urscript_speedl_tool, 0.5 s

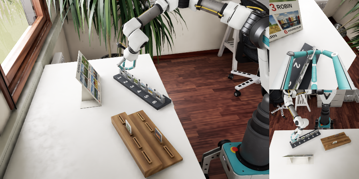R -101 667 1182, -34 80 49, 80 -2 59, 0, tips 0 -8 199, 5 3 199, -4 3 199. Camera 744, -3 57 82, 100 5 0

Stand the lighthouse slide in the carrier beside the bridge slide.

speedl(in_tool([-0.016, -0.001, 0.020, 0.00, 0.00, 0.00]), a=5)
rq_move(249)
set_thumb([0.000, 0.000, 0.000])
set_index([0.000, 0.000, 0.000])
set_middle([0.000, 0.000, 0.000])
